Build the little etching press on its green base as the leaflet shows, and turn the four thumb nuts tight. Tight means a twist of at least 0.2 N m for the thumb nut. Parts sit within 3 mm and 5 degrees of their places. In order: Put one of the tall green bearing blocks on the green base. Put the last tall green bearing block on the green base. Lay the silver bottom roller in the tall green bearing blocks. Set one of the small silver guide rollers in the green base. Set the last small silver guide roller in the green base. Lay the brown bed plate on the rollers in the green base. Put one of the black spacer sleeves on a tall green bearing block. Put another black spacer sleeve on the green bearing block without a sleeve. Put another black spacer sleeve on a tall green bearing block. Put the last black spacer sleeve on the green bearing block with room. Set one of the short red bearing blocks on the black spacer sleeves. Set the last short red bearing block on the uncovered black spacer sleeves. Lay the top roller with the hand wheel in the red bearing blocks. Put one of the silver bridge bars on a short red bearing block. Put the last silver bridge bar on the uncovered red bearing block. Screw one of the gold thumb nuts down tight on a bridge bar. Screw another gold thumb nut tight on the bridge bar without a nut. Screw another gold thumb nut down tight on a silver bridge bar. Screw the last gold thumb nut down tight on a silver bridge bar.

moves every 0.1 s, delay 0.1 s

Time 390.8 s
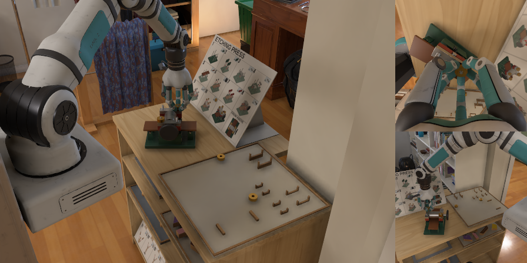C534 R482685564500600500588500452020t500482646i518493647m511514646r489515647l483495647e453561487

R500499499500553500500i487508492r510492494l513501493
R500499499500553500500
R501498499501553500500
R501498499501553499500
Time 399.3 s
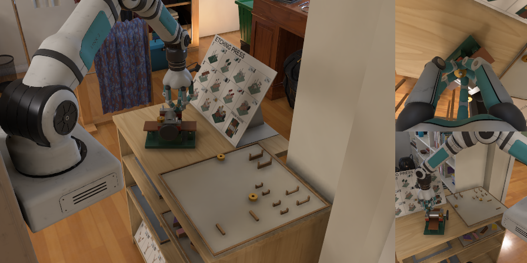C534 R483685564500600500485500401019t500483645i510487644m512511645r498518645l481500645e454561487

Rt500500499i500500499m502498499r501501499l500503499
Rt500500499i500500499m501499499
Rt500499500i500501499m500499499r500500499l500500499
Rt500498500i502500499m501501499r498501499l498499499
Rt500498500m502502499r497502500l497499500
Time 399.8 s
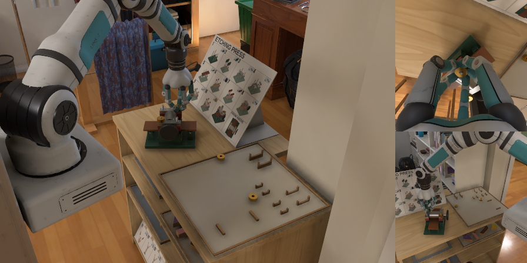C534 R482685564500600500484500401024t500480645i512486645m516512646r499521645l479503645e453561487

Rl497499500
Rl499499500
Rt500499500i503501500m500502500r497501500l500498500
Rt500498501i507503502m499504501r494499501l500495501
R500497498t500497501i508504502m498505502r492499501l499493502
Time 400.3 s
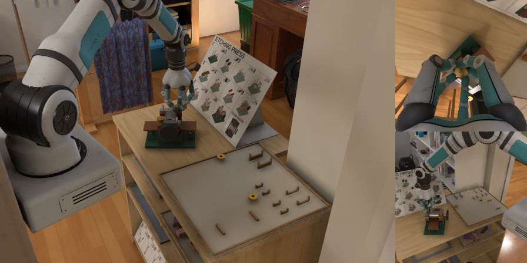C534 R482685564500600500484500401029t500478645i515486644m517514645r495523645l477501644e453561487

R500491498i507504502r493498501l499494502
R501484496i504503501m499503501r495499501l499496501
R506482488500496500500l499497501
R513484477500490500500t500499500
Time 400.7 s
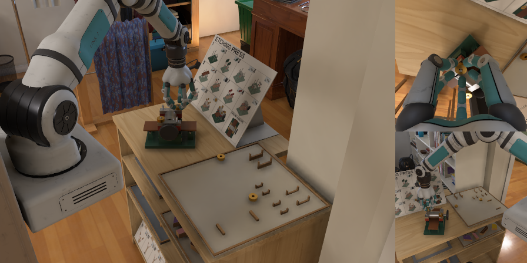C534 R483682564500600500484500401032t500476646i522491646m515519646r487521646l477494646e453559486

R521490466500477500500m500501500r499500500
R526496459500465500500i501501501
R527501457500458500500
R526504458500455500500
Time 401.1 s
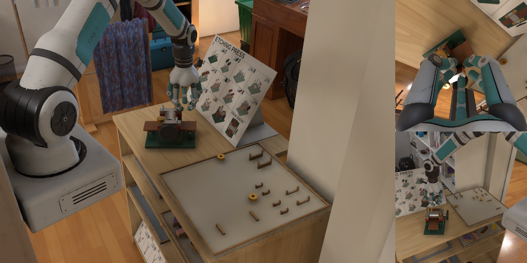C534 R492678549500600500523500403034t500475646i523492646m515520646r486520646l476492647e458549477

R525505460500455500500
R524505461500455500500
R524504461500456499500
R524504461500456499500
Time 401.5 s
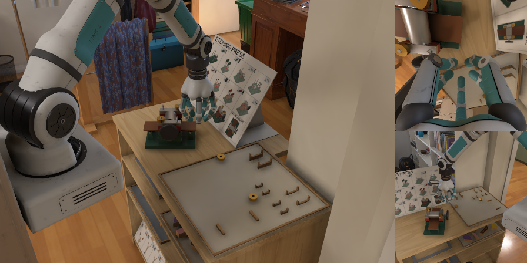C534 R503680532500600500578500437034t500475646i524492647m515520646r486520646l476492647e464545470

R524504461499456500500
R524504462499456500500
R524505461500456500500
R524504461500456500500
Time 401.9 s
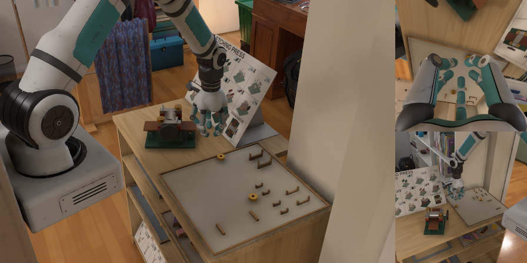C534 R513682516500600500600500497034t500475646i524492647m515520646r486520646l476492647e470544463

R524504461500456500500
R524504462500456499500
R524504462500456499500
R524504461499456500500
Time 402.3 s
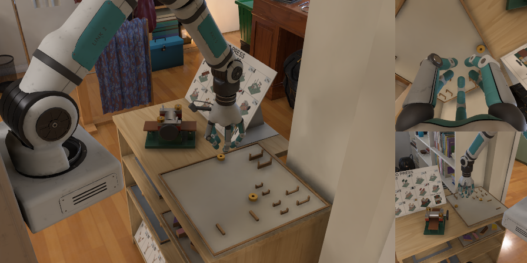C534 R522684502500600501586500551034t500475646i524492647m515520646r486520646l476492647e474543458

R524505461499456500500
R525506460500457499500
R525508459500457499500
R524512461500465500500
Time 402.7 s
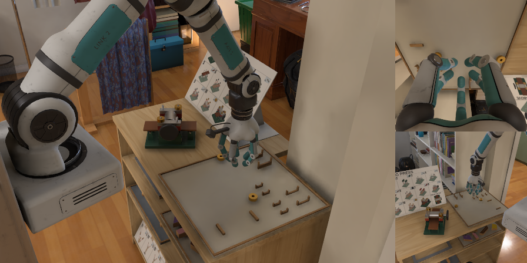C534 R534687483500600501531499595034t500475646i524492647m515520646r486520646l476492647e482544448

R521517466500476500500
R514521476499487499500
R506523488499495499500
R501517497
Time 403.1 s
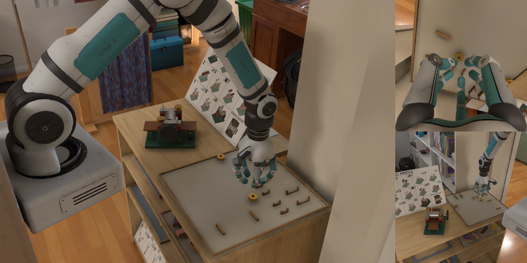C534 R542695471500600500500500600034t500475646i524492647m515520646r486520646l476492647e490550445

R500507500
hold
hold
hold
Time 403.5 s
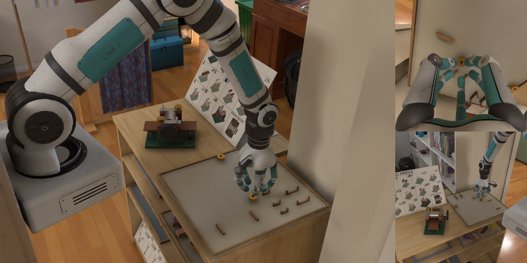C534 R542699471500600500500500600034t500475646i524492647m515520646r486520646l476492647e491551445

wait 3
R499500499
R499504499
R499508499
R500514500
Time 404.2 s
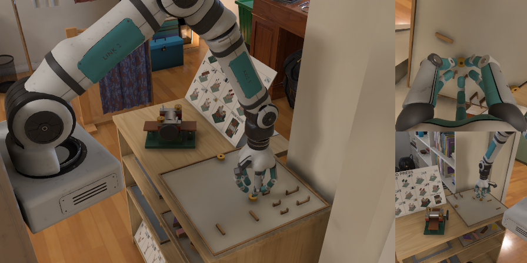C534 R542700471500600500500500600034t500475646i524492647m515520646r486520646l476492647e491553446

R500519500
R499519499
R499514499
R499507499
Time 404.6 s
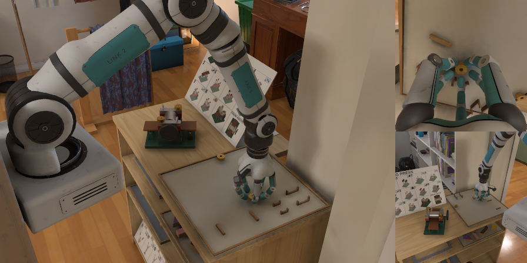C534 R542708471500600500500500600034t500475646i524492647m515520646r486520646l476492647e494558447

hold
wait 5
Rt500503500i496501499m498498500r502497500l504501499
Rt500504500i495502499m497497500r502496500l505502499
Rt500504500i495502500m497497500r503496500l505502500
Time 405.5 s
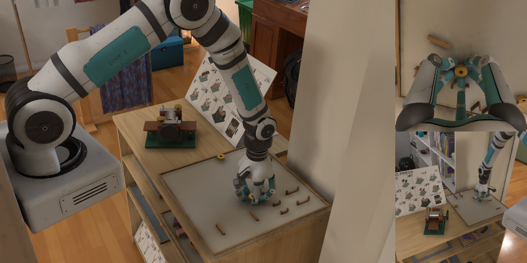C534 R542709471500600500500500600032t500476646i522493647m514519646r486519647l478493647e495559448

Rt500504500i496501500m497496500r503496500l504501500
Rt500504500i496501500m497496500r503496500l504501500
Rt500504500i497501500m497496500r503496500l500500499
Rt500501500i499500499m499499499r501499499l501500499
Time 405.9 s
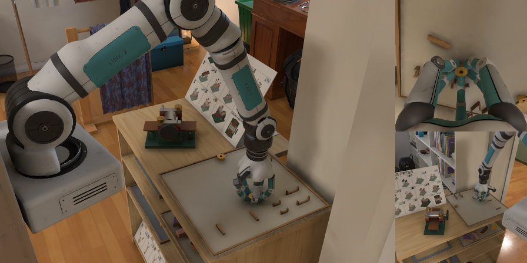C534 R542709471500600500500500600023t500481647i519494647m512516647r489516647l481494647e495558448

Rt500504498i492502496m495493496r505493496l508503496
Rt500509494i486505491m491488491r509488491l515505492
Rt500512493i482506489m489484489r512484489l519506489
R500496499l518506490
R500489500m489486490
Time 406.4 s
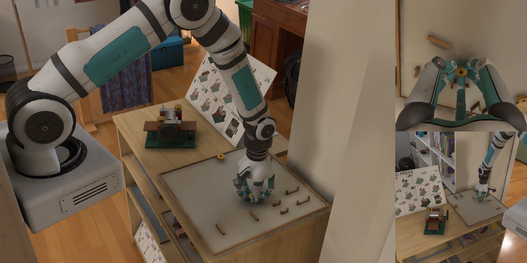C534 R542709471500600500500500600020t500482646i517495646m511515646r489515646l483494646e494558447

R497482503500498500500
R493476507500496500500l516507491
R487473515500489500500i483505490m488486490
R479475525500479501500
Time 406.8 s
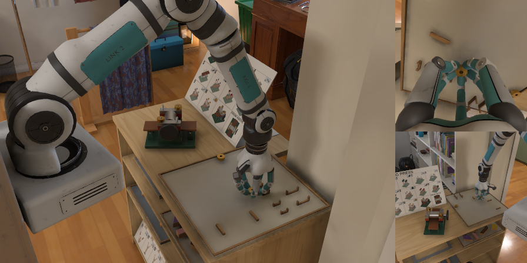C534 R540701473500600500496500600020t500482646i517495646m511515646r490515646l483494646e489551448

R473478532500470501500
R471482533500464500500
R471484533501462500500
R472484533501461501500
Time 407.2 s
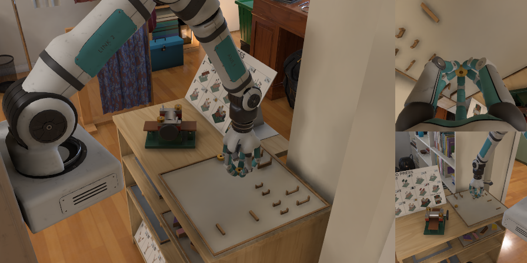C534 R530693485500600500458500591020t500482646i517495646m511515646r490514646l483494646e482546452

R472484533500461501500
R471485533500462500500
R471485533500462500500
R472484533501461500500
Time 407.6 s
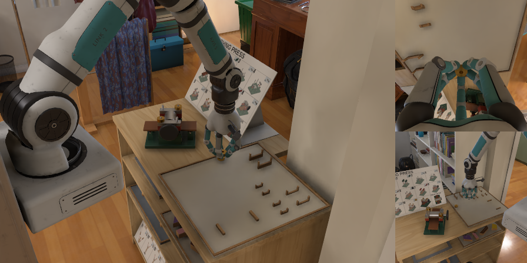C534 R517686501500600499412500547020t500482646i517495646m511515646r490514646l483494646e471542459

R472485533501461501500i483504490m488487490l516508490
R472485533500462501500
R472485533500462500500
R471485533501461500500
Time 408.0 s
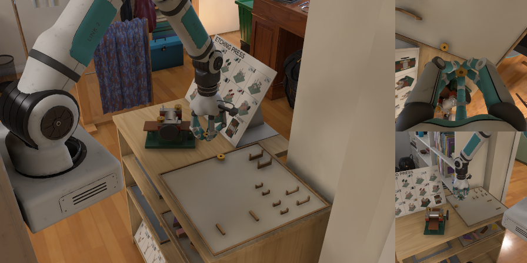C534 R505680516500600499400500491020t500482646i517495646m511515646r490515646l483494646e463540464

R471484533501461501500
R472485533500462501500
R472487533500465500500
R472489532500470500500
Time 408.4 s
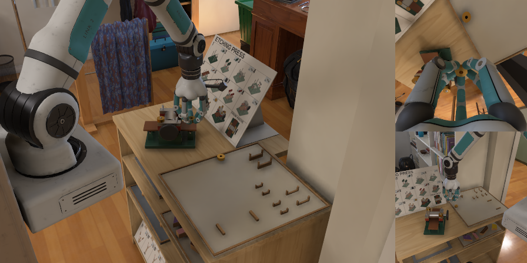C534 R493674531500600499421499439020t500482646i517495646m511515646r490515646l482494646e456540468

R475495528501478501500
R481503521501487501500
R489511513
R495516505500499500500
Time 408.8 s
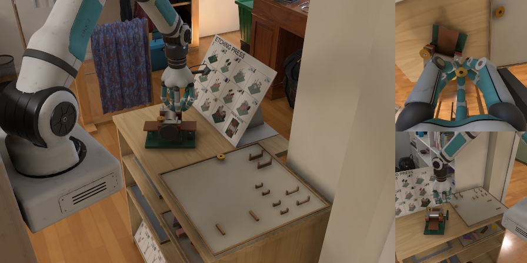C534 R483674542500600499441499419020t500482646i517495646m511515646r490515646l482494646e452543474

R499514500
R500507498
R500500498501500500500
hold
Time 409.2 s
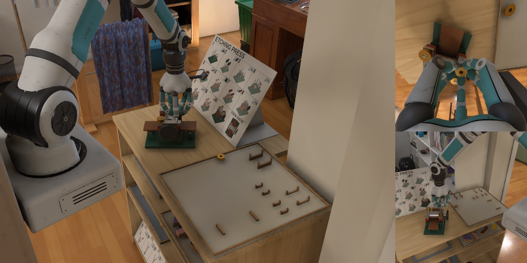C534 R482679543500600499441499419020t500482646i517495646m511515646r490515646l482494646e453545475

Ri483504491m487487490r511485489l516508491
R500499499
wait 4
R500500499
R500502499
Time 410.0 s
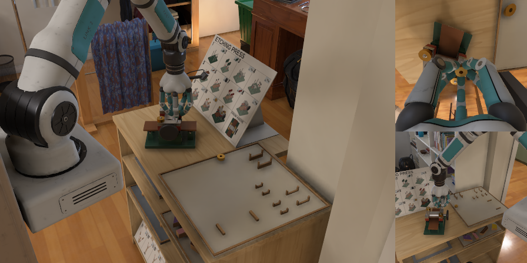C534 R482679543500600500441500419020t500482646i517495646m511515646r489515646l482494646e453545476

R500503499
R500504498
R500505498
R500505498
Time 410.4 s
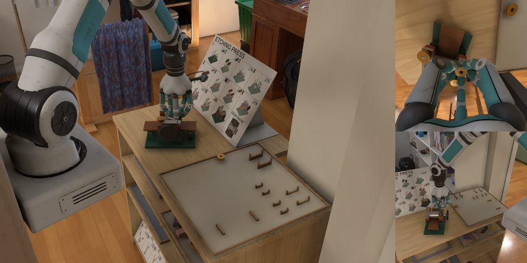C534 R482681543500600499441499419020t500482646i517495646m511515646r489515646l482494646e453547476

R500504499
R500504499
R500504499
R500503499
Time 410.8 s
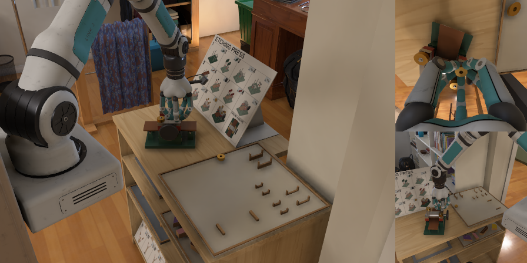C534 R482683543500600499441499419020t500482646i517495646m511515646r489515646l482494646e454548477

hold
hold
Ri483503491m486488490r511484489
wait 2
R500500499500503500500t500510495i485503492m487489491r510486490l515507491
R500500499500509500500t500509496i486502493m488490492r509487491l514506493
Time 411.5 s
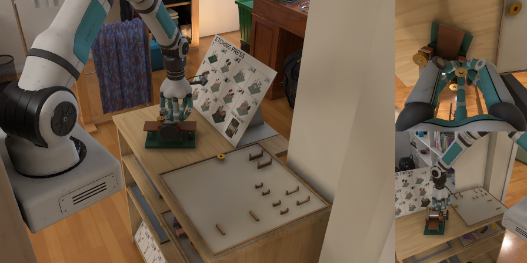C534 R482684543500600500441499419020t500482645i517495646m511515646r489515646l482494646e454548478

R500500499500525500500t500508496l513506493
R500500499500542500500i488502494m489491493r508488492l512506493
R500500499500551499500t500507496
R500500499500554499500m489492493
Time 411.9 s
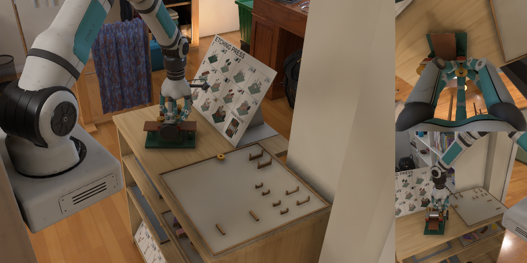C534 R482684543500600500408500461021t500482646i517494646m511515646r489515646l482494646e454548478

R500500499500554500500l511505494
R500500499501554500500i489502494
R500500499500553500500r508489493
R500500499500553500500
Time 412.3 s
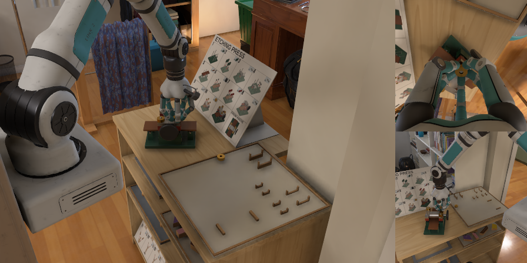C534 R482684543500600500407500537021t500482646i517494646m511515646r490515646l482494646e454548477

R500500499500553500500
R500500499500553500500
R500500499500553500500
R500500499500554500500
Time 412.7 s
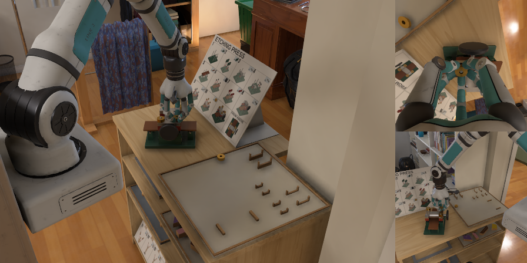C534 R482684543500600500460500592021t500482646i517494646m511515646r490515646l482494646e454548477

R500500499500554500500
R500500499500553500500
R500500499500553500500
R500500499501553500500
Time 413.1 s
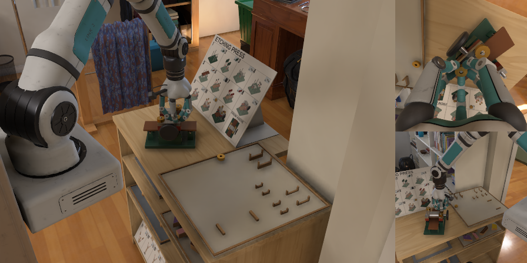C534 R482684543500600500536500593021t500482646i517494646m511515646r490515646l482494646e454548478

R500500499501553500500
R500500499500553500500
R500500499500553500500i489503495m490492494r507489493
R500500499500553500500
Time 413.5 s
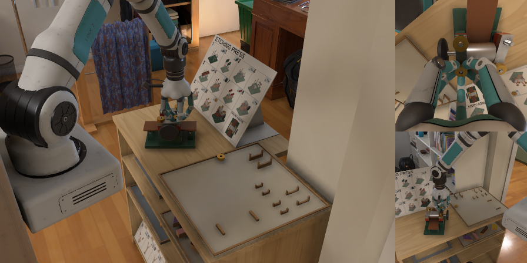C534 R482684543500600500591500541021t500482646i517494646m511515646r489515646l482494646e454548477

R500500499500553500500
R501500499501553500500
R500500499501553500500
R500500499500553500500
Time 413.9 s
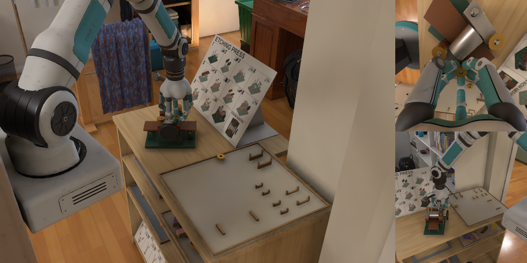C534 R482684543500600500594500465021t500482646i517494646m511515646r489515646l482494646e454548477

R500500499500553500500
R500500499500553500500
R500500499500553500500
R500500499500553500500
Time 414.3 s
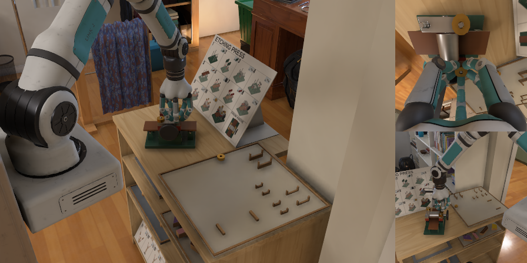C534 R482684543500600500542500409021t500482646i517495646m511515646r489515646l482494646e454548478

R500500499500553499500
R500500499500548499500
R500500499500529500500
hold
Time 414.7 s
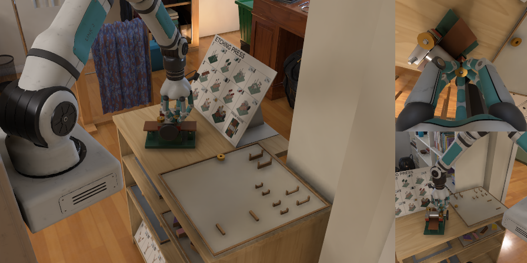C534 R482684543500600499480499402021t500482645i517495646m511516646r489515646l482494646e454548478

hold
R500499499500500500500
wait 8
R500500499500499500500t500504498i493502497m494494496r505492496l507504497
R500500499501498500500t500501499i498500499m498499499r501498499l502501499
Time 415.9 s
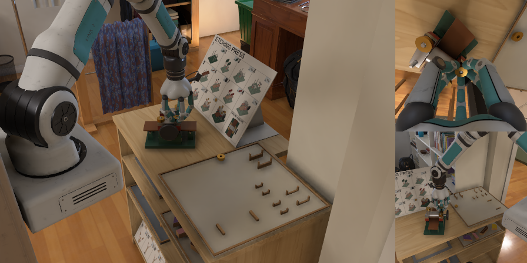C534 R482684543500600499479499402021t500482645i517495646m511516646r489515646l482494646e454548478

R500500498501496500500t500499500i501500500m500501500r500501500l499500500
R500501498500491500500
R500501499500474500500t500499500i501499500m501501500r500501500l499500500
R500500499500457500500t500499500r500501500
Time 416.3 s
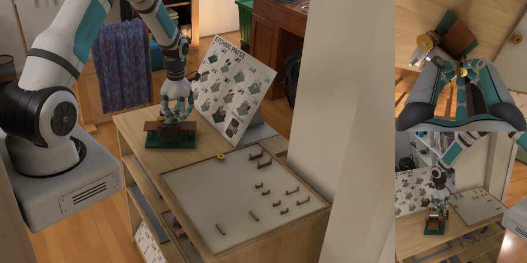C534 R482684543500600500490500400024t500481646i519495647m511517647r488516647l480493647e454548478

R500499498500449500500t500497500i502498500m502502500r499502500l498499500
R500498498501448500500r499502499
R500498498501447500500
R500499499500447500500i502500500
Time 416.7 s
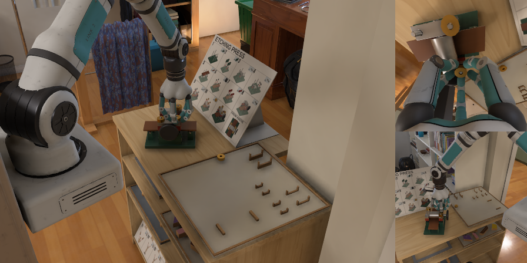C534 R482684543500600500552500415028t500478646i520493647m513518647r487518647l479493647e454548478

R500499499500448500500t500499500i502500500l499500500
R500499499500448500500t500499501
R500499498500447500500m501500500
R499499499500447500500t500499501
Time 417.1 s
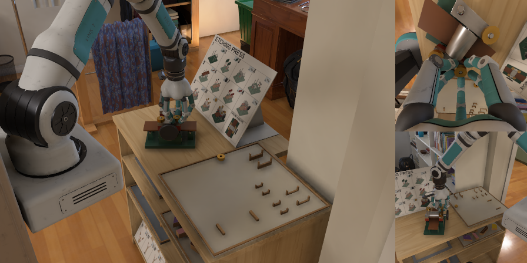C534 R483684543500600500599500485031t500477646i522493647m513519647r486519646l478493647e454548478

R500499499500447500500
R500499499500448500500
R500499498500448500500
R500499498500447500500
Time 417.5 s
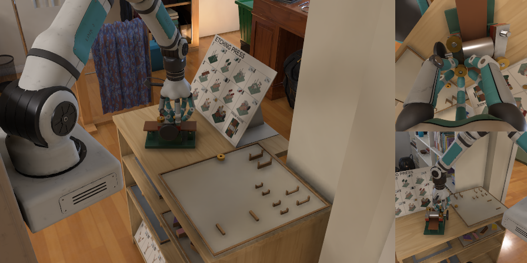C534 R483684543500600500586500551031t500476647i523493647m514519647r486519646l478493647e454548478

R500498499500447500500
R500498499500448500500
R500499499500448500500
R500499499500447500500
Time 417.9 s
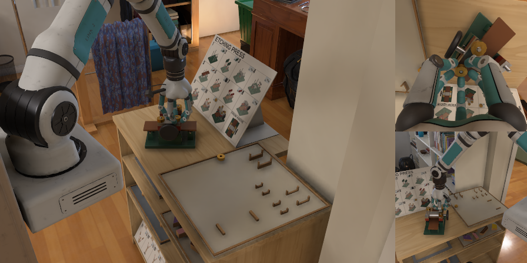C534 R483684543500600500517500599031t500476647i523493647m514519647r486519646l478493647e454548478

R500499499500447500500
R500499498500447500500
R500499498500447500500
R500498499500448500500
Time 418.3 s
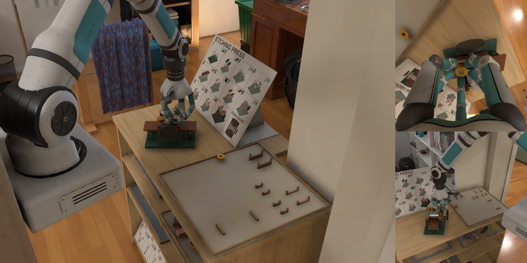C534 R483684543500600500450500587031t500476647i523493647m514519647r486519646l478493647e454548478

R499498499500448500500
R499499499500447500500
R500499499500447500500
R500499499500448500500
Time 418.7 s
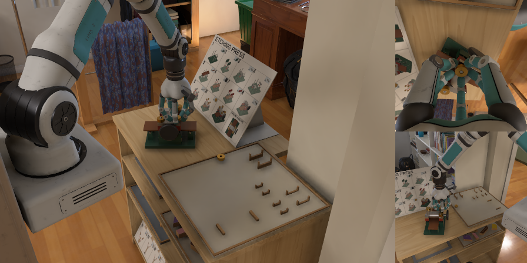C534 R482684543500600500402500518031t500476647i523493647m514519647r486519646l478493647e454548478

R500499498500448500500
R500499498500447500500
R500499498500447500500
R500499499500452500500
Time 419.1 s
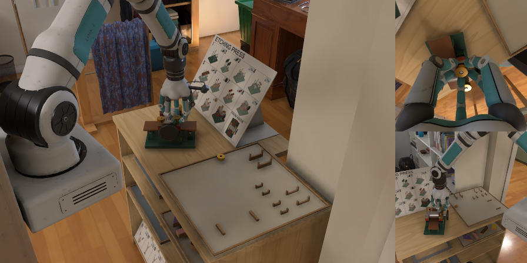C534 R483684543500600499417500444031t500476647i523493647m514519647r486519646l478493647e454548478

R500499499501471500500
hold
R500498498500499500500
hold
